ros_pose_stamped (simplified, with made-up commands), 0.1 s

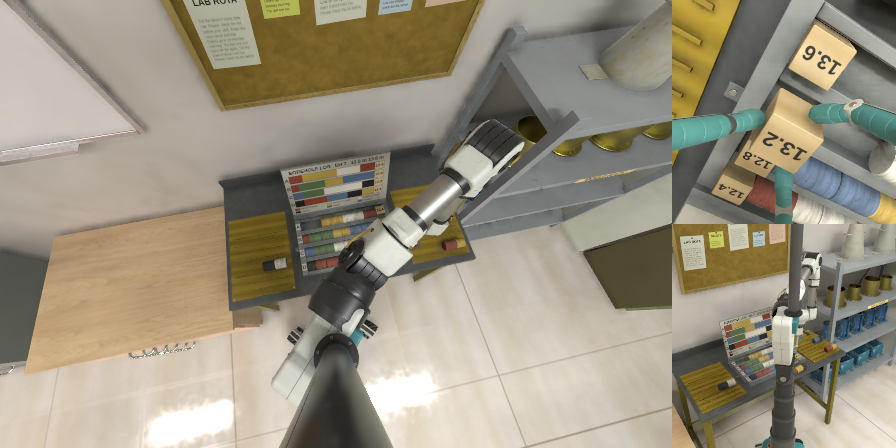R 7 -517 93, 16 -14 -98, 70 71 2, 43, tips 0 -24 199, 26 15 199, -26 15 199. Base. Head -57 68. Camera 1 -59 1183, 21 -31 -93, -84 -55 0
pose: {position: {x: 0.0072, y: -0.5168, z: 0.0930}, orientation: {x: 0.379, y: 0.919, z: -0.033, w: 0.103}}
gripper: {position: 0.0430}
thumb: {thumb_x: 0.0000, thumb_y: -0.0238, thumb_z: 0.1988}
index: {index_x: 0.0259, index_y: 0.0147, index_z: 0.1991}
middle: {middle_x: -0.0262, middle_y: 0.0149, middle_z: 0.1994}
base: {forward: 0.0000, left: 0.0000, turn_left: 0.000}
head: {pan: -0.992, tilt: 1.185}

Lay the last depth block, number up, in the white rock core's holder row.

pose: {position: {x: 0.0124, y: -0.5203, z: 0.0679}, orientation: {x: 0.379, y: 0.919, z: -0.036, w: 0.100}}
gripper: {position: 0.0280}
thumb: {thumb_x: 0.0000, thumb_y: -0.0205, thumb_z: 0.1983}
index: {index_x: 0.0090, index_y: 0.0101, index_z: 0.1945}
middle: {middle_x: -0.0094, middle_y: 0.0102, middle_z: 0.1954}
base: {forward: -0.0002, left: -0.0001, turn_left: 0.000}
